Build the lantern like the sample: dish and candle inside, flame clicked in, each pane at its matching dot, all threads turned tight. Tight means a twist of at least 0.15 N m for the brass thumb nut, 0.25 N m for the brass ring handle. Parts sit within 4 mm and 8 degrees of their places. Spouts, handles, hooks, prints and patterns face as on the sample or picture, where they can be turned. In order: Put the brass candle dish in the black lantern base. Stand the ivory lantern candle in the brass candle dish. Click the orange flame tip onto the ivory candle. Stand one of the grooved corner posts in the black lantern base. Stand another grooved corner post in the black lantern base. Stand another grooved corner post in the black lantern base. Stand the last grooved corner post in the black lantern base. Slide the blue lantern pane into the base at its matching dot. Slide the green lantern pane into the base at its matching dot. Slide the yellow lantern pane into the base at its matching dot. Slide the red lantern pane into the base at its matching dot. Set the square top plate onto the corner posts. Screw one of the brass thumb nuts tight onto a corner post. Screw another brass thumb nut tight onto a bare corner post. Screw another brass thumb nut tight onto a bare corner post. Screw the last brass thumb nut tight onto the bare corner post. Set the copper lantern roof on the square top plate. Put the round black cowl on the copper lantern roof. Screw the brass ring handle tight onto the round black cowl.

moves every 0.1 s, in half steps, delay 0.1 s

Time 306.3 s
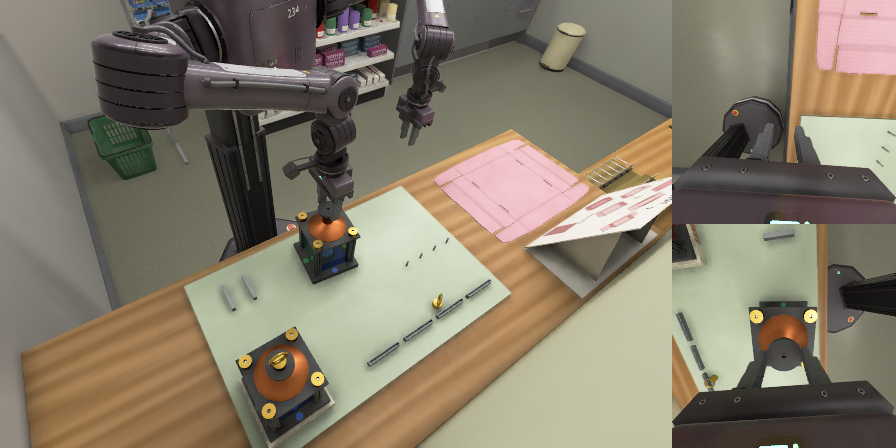C551 R504650379500600501448499586049e447553342 L565664466500600500551500414029e563567534

R499508499
R497510500
R497510500
R497508500
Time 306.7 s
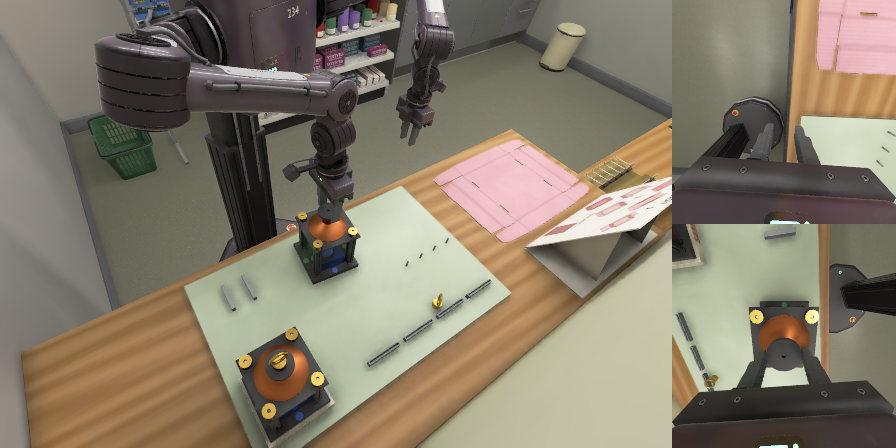C551 R505652379500600500448500586049e447553342 L565664466500600500551500414029e563567534

R497508500
R497508500
R497508500
R497508500
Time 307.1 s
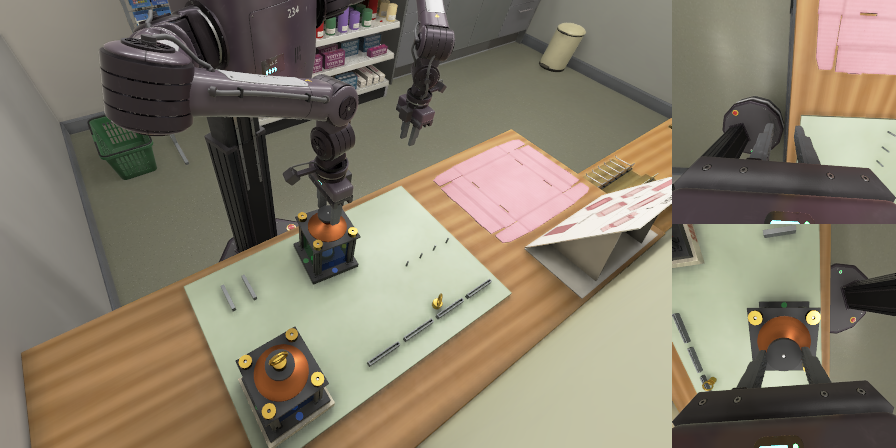C551 R505654379500600500448500586049e448555342 L565664466500600500551500414029e563567534

hold
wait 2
R497500500500500500516
hold
hold
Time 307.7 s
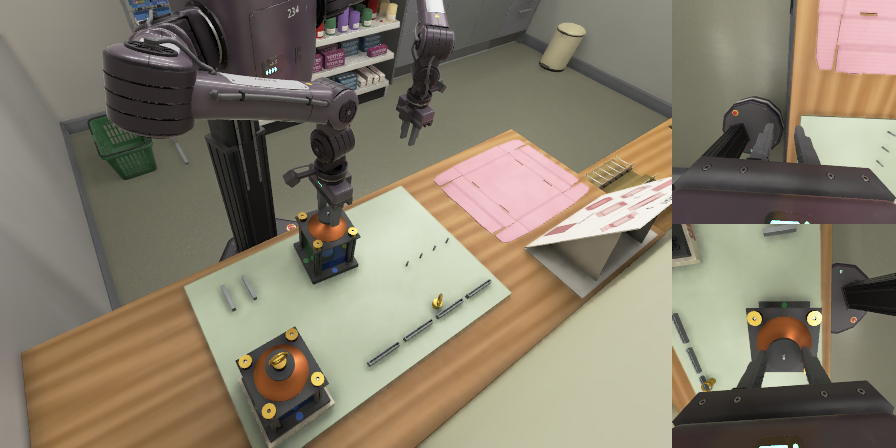C551 R505655379500600500448500586049e448555342 L565664466500600500551500414029e563567534

hold
hold
hold
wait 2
R497478500
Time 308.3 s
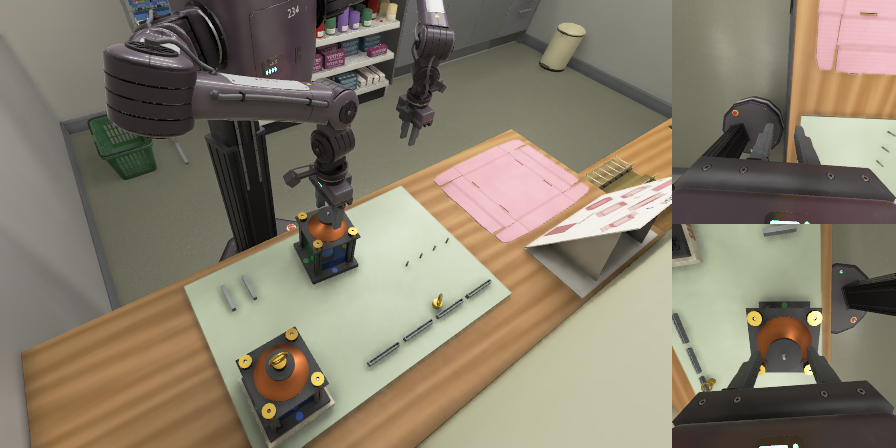C551 R505655379500600500448500586065e448555342 L565664466500600500551500414029e563567534

R497458500
R497454500
R497460500
R499474501
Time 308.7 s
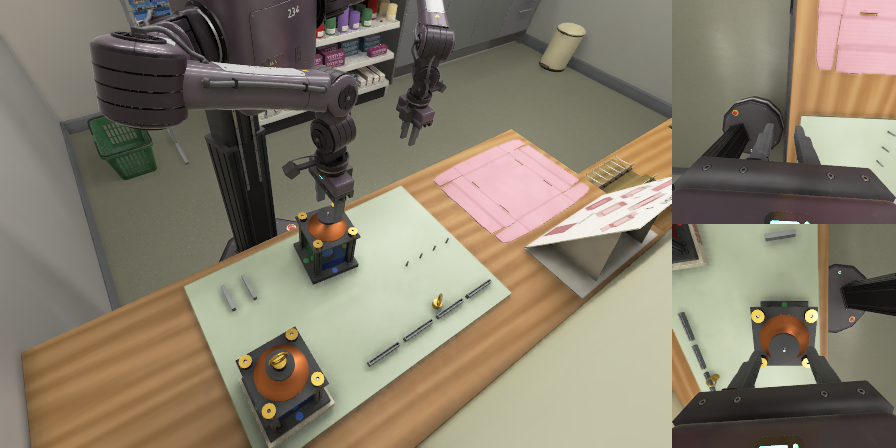C551 R505648379500600500448500586065e446552342 L565664466500600500551500414029e563567534

hold
hold
hold
B500500497
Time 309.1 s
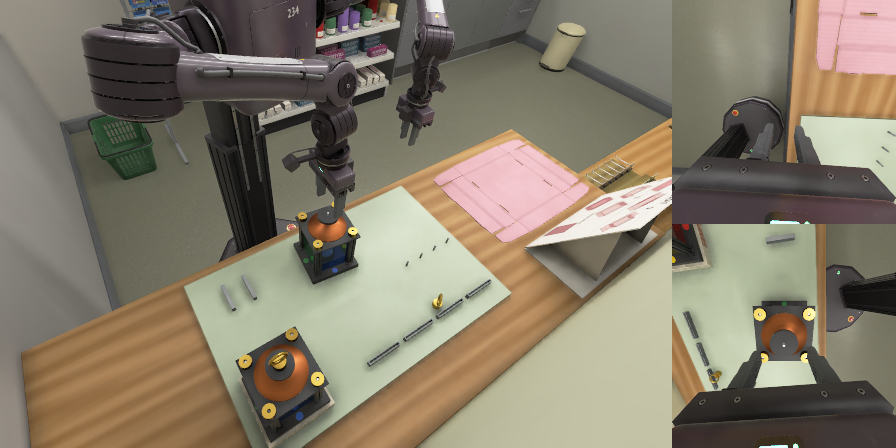C551 R505645379500600500448500586065e446551342 L565664466500600500551500414029e563567534

B500500490
B500500478
B500500467
B500500456
